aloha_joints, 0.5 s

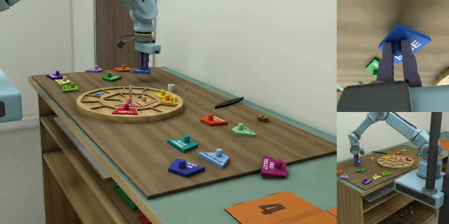R joints -11 55 4 79 -19 54 -9, 662 137 824, 1 0 -100, 17 -98 0, 11. Torso joints 495. Base. Camera -7 -1178 1126, 49 82 -31, 86 -50 4
[-0.185, 0.953, 0.068, 1.371, -0.324, 0.946, -0.152, 0.15, 0.495, 0.000, 0.000, 0.000]

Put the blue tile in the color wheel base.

[-0.195, 0.751, -0.072, 1.723, -0.113, 0.777, 0.299, 0.00, 0.495, 0.000, 0.000, 0.000]
